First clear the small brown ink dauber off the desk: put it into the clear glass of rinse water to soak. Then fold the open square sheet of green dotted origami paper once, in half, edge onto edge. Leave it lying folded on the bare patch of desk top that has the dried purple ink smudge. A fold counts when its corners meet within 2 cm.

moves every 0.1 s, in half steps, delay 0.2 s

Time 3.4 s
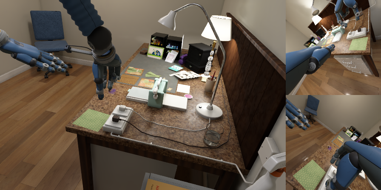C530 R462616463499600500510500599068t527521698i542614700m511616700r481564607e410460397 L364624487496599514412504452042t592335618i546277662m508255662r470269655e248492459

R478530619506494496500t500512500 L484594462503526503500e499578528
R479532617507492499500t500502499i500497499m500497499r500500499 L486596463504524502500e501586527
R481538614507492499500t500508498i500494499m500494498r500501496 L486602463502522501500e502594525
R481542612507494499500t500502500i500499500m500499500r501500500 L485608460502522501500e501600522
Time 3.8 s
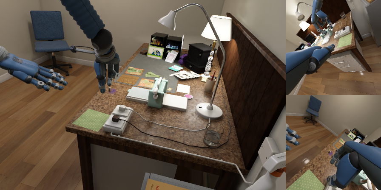C530 R458622485500600501506499600052t527535698i542612700m511612700r481564607e410470406 L362642480497598518404502471043t592335618i546276661m508255662r470269655e247505464

R482544610507494499500t500509499i500498500m500498500r500500498 L488586467502518501500e502582516
R480546609508494497500t500500501i500504501m500504501r500499502 L491548481
R481550608508494497500
R481552608508494497500r500500502
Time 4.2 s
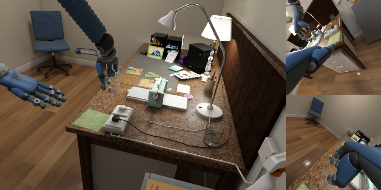C530 R455631506499600501502499600043t527540697i542609699m511609699r482565605e411483416 L360660474498598519401501484043t592335618i546276660m508255662r470269655e246522468

R483554608508494497500
R483554608508494497500
R485542585
R488522547507498499500
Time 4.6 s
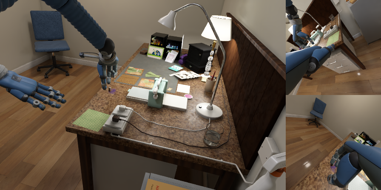C530 R452641525499600502497498600048t527538698i542612700m511612699r482564606e410500425 L360661474499598520401502484043t592335618i546276660m508255662r470269655e245524468

hold
L498496495
R499492497
hold
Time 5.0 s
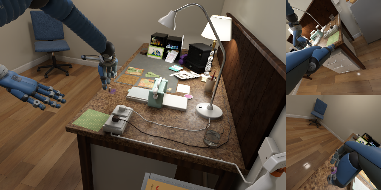C530 R450646534499600504495496600048t527538698i542612700m511612699r482565607e409512429 L360661474499598519401502484043t592335618i546276660m508255662r470269655e245524468

hold
hold
R497496497 L496496498
hold
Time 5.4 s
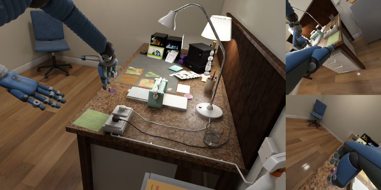C530 R450646534499600505496495600048t527538698i542612700m511612699r482565607e410512428 L360661474499598519401502484043t592335618i546276660m508255662r470269655e246524468

hold
hold
R511508514501500498500t500501500i500499500
R525520528t500504500i500497500m500499500r500500498
R529530534t500501500i500498500m500498500r500500501
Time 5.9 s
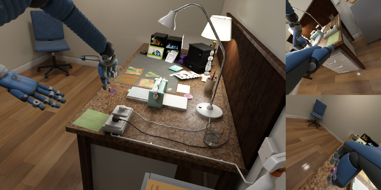C530 R450646534499600505496495600048t527538698i542612700m511612699r482565607e410512429 L360661474499598519401502484043t592335618i546276660m508255662r470269655e245524468

R522532529t500503500i500498500r500500499
R512532523t500499500i500501500r500500501
R504532515
R498532510i500501500
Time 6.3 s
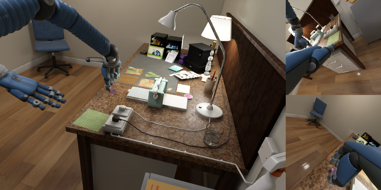C530 R456652541499600504495496600043t527541698i542610700m511610699r482565606e413526431 L360661474499598519401502484043t592335618i546276660m508255662r470269655e245524468

R496530505
R497524503
R496520498
hold
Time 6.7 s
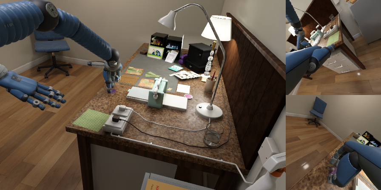C530 R456658543500600504495496600045t527540698i542611700m511610699r482565606e414532431 L360661474499598519401502484043t592335618i546276660m508255662r470269655e245524468

R498512495
hold
Rt499500500
hold
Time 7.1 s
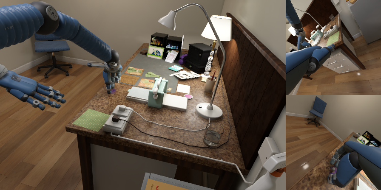C530 R456659543500600505496495600045t527539698i542611700m511610699r482565607e414534431 L360661473499598519401502484043t592335618i546276660m508255662r470269655e246524468

Rt499504500i500496500m500497500
R496508494t499503500i500498500m500499500r500500499
R495502491t500505499i500497499m500498499r500500495
R495498491t500506499i500497499m500498499
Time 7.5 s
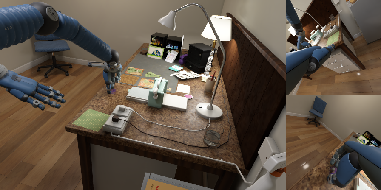C530 R456659543500600504496496600045t527539698i542610700m511610699r482565607e414534431 L360661474499598519401502484043t592335618i546276660m508255662r470269655e246524468

R495494491t500504500i500498500m500499500r500500495
Rt500504500i500499500m500499500r500500495
Ri500499500m500499500
Rt500503500i500498500m500498500r500501496
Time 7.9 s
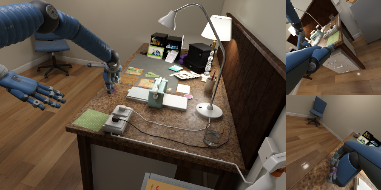C530 R456659543500600505496495600037t527543697i542606699m511607699r482565601e413532431 L360661474499598519401502484043t592335618i546276660m508255662r470269655e246524468

Rr500501496
R497494497t500503500i500498500m500498500
Ri500498500m500498500r500502497
Rt500502500i500498500m500498500
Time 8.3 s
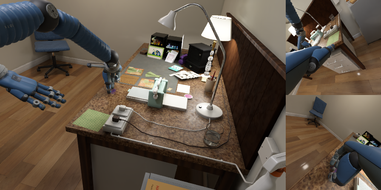C530 R456659543500600505496495600032t527547698i542604699m511605699r482566595e414531431 L360661474499598519401502484043t592335618i546276660m508255662r470269655e245524468

Rt500502500i500498500m500498500r500502498
Rt499501501i500498501m500499501r500497513
Rt499502501i500497501m500497501
Ri500497500m500496501
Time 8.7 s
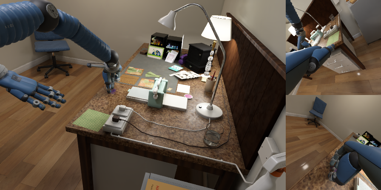C530 R456659543500600505496495600027t527549697i542602699m511603699r482568593e414531431 L360661474499598519401502484043t592335618i546276660m508255662r470269655e245524468

Rt500504499i500497499m500498499r500500502
Rt500501500i500499500m500498500r500500501
Rt500502500i500498500m500497500
Rt500502500m500498500r500501500
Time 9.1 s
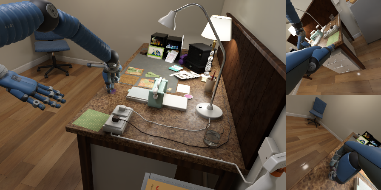C530 R456659543500600505496495600021t527552698i541598700m511600699r482564606e414531431 L360661474499598519401502484043t592335618i546276660m508255662r470269655e245524468

Rt500505499i500497499m500498499r500500496
Rt500506498i500497499m500498499r500500495
Rr500500495
Rt500502501i500497501m500497501r500500504
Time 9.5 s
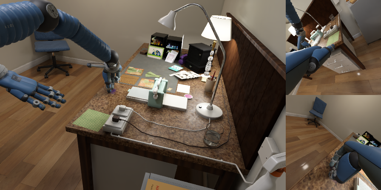C530 R456659543500600505496495600016t527555698i542596699m511597699r482565604e414531431 L360661474499598519401502484043t592335618i546276660m508255662r470269655e245524468

Ri500497501m500497501r500500505
Ri500496500m500496500
Rt500504500i500494500m500495500
Rt500505500i500494500m500495500
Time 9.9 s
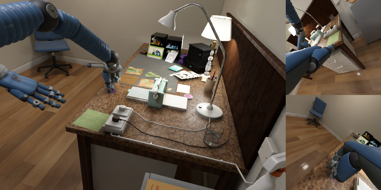C530 R456659543500600505496495600010t527558698i542593700m511594700r482564606e414531431 L360661474499598519401502484043t592335618i546276660m508255662r470269655e245524468

Rt500501500i500495500m500495500
Rt500502499i500499499m500499499
Rt500506498i499498499m500499499r500501497
Rt501508498r500500495
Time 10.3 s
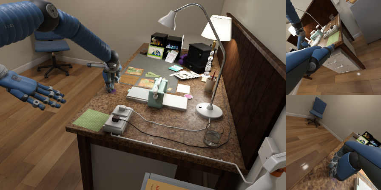C530 R456658543500600505496495600004t527558699i542587700m511590700r482564606e414531431 L360661474499598519401502484043t592335618i546276660m508255662r470269655e245524468

Ri499497499m500497499
Rr500500495
Rr500500495
hold
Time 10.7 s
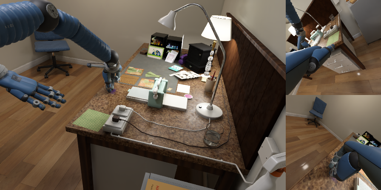C530 R456659543500600505496495600003t527560698i542588700m511591700r482565602e414531431 L360661474499598519401502484043t592335618i546276660m508255662r470269655e245524468

R498494495t500506498r500501496
R498488495
R498478495r500501497
R497470497r500502497
